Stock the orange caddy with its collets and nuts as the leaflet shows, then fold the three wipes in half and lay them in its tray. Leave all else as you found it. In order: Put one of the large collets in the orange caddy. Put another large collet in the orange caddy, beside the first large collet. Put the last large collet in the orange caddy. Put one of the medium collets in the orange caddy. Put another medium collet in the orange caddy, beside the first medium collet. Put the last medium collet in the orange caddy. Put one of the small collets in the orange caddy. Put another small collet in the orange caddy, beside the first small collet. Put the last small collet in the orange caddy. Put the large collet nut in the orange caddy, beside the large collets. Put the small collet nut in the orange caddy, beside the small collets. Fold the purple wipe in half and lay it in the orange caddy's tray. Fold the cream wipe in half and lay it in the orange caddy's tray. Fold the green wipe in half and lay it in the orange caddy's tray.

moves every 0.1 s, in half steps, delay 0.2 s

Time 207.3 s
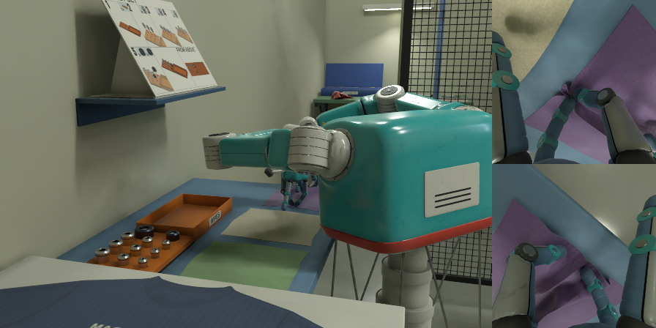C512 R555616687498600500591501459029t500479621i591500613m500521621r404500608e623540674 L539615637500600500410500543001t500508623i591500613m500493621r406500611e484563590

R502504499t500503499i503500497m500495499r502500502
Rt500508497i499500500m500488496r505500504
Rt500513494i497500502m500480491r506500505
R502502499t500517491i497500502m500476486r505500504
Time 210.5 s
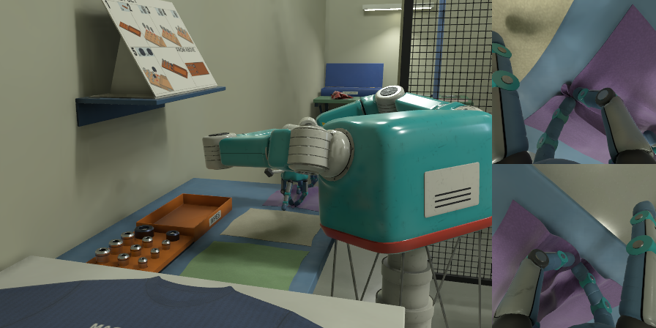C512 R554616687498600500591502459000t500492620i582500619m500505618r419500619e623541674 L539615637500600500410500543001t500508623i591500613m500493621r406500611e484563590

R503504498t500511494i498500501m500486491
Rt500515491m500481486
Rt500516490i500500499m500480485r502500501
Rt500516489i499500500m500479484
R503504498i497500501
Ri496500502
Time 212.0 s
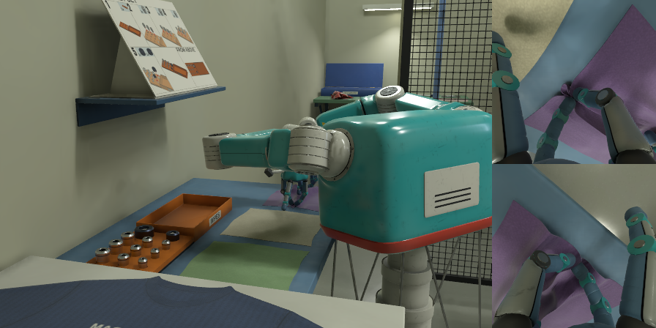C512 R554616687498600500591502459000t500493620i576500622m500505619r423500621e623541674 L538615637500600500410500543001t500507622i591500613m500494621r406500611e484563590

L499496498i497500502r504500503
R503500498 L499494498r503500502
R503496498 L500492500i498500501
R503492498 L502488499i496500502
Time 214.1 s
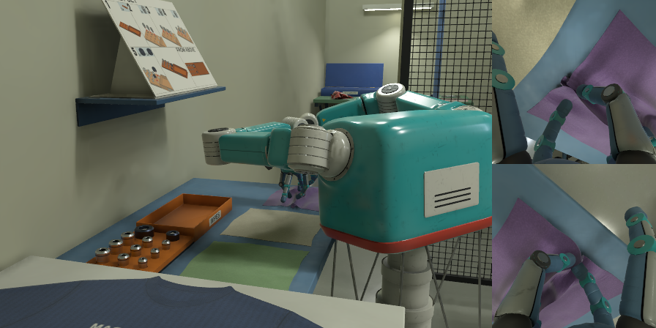C512 R555613687499600500591501459000t500493620i576500622m500505619r424500622e624539674 L538610638500600499410500543021t500518623i595500610m500484622r411500614e484560590

R501496497i513500490m500539504r487500490 L499498503r497500497
R502494496t500482499m500523500r491500493 L501498502r497500497
R504492495i505500496 Lr497500497
R506492494t500498500 Lm500499500
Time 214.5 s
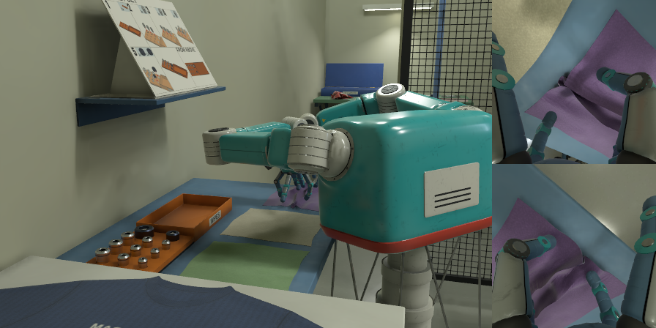C512 R555613687499600500591501459064t500460624i591500612m500537624r409500612e624539674 L538610638500600499410500543072t500543623i595500610m500458623r407500612e484560590

R507492496r498500499 L502496499r495500495
R507492496 Lr497500497
R506494494 Lr497500497
R506494494 Lr497500497
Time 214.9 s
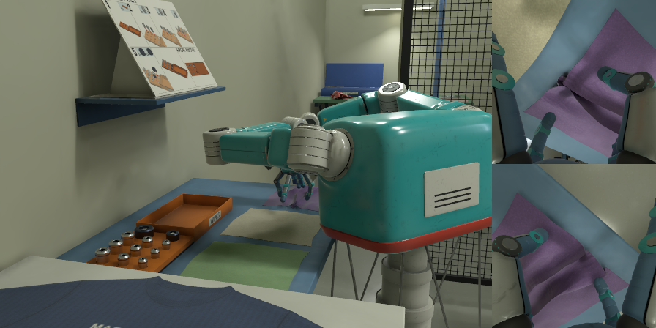C512 R556612686499600500591501459080t500453623i597500608m500546623r404500609e625538674 L538610639500600499410500543074t500544623i595500610m500457623r407500612e485560591

R506494494
R506496494
R504498495
hold
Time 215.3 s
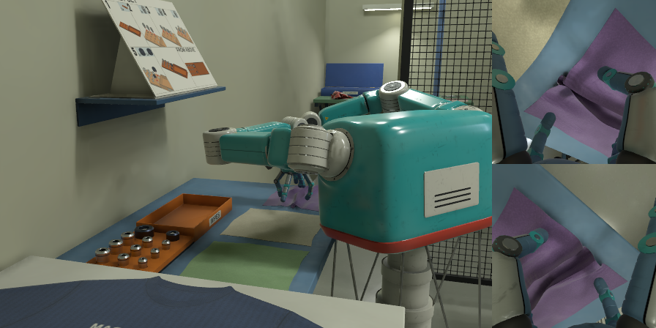C512 R557611685499600500591501459080t500453623i596500608m500547623r403500608e626537675 L538610639500600499410500543074t500544623i595500610m500457623r408500612e485560591

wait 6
R502498499 L502500499
R502504499 L502508499
R502510499 L501516497
R501512497 L499520498
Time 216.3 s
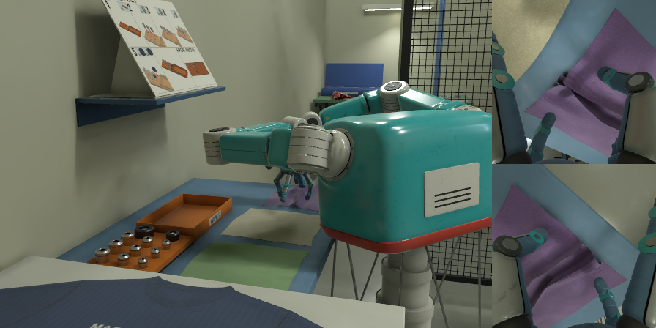C512 R557611685499600500591501459080t500453623i596500608m500547623r403500608e627537675 L538610639500600500410500543074t500544623i595500610m500457623r408500612e485561591

R501510497 L500516500
R502506499 L502512499
R502502499 L502508499
R499500498
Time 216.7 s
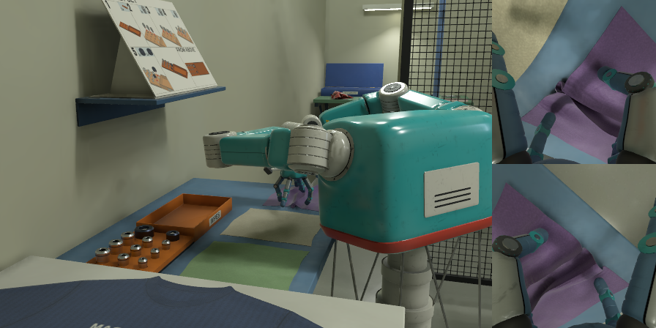C512 R557614684499600500591501459080t500453623i596500608m500547623r403500608e626538675 L538614639500600499410500543074t500544623i595500610m500457623r408500612e485563590

hold
hold
R502496499
R502498499
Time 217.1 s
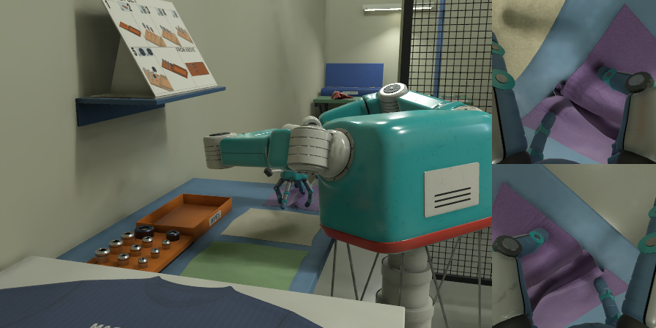C512 R557615685499600500591501459080t500453623i596500608m500547623r403500608e626539675 L538615639500600499410500543074t500544623i595500610m500457623r408500612e485563590

R502500499 L501500497
R502502499 L501502497
R501502497 L502502499
L500502500
hold
R500502500 L500502500
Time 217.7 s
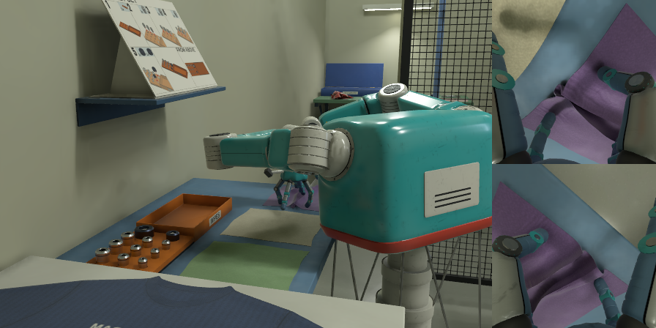C512 R557615685499600500591501459080t500453623i596500608m500546623r403500608e626539675 L538616639500600500410500543074t500544623i595500610m500457623r408500612e485563590

Rt500498500m500503501 Lt500502501m500497501
L502502499t500503501
Rm500503501
Lt500504500m500496500
Rm500503501 L500502500
Lt500504500m500495500
Rt500498500m500505501 L500500500t500505500m500494500
Rm500506501 Lt500507500m500492500
R503502498m500507500 Lt500507500m500492500
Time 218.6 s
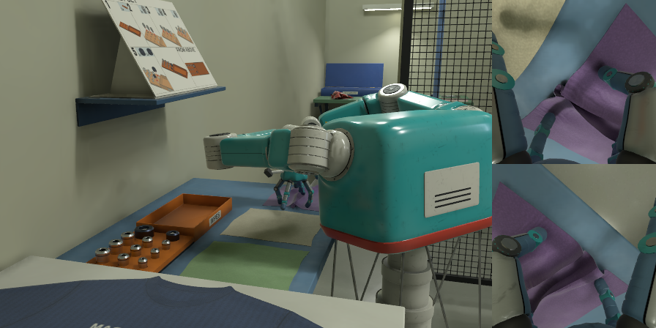C512 R557615685499600500591501459083t500451623i596500608m500547623r403500608e626539675 L538616639500600500410500543076t500545623i595500610m500456623r408500612e485563590

R503502498m500507500 L501502497
Rt500498500m500509500 Lt500506500m500492500
Rm500511500 Lm500492500
Rt500498500m500511499 L502500499
R503502498m500512499
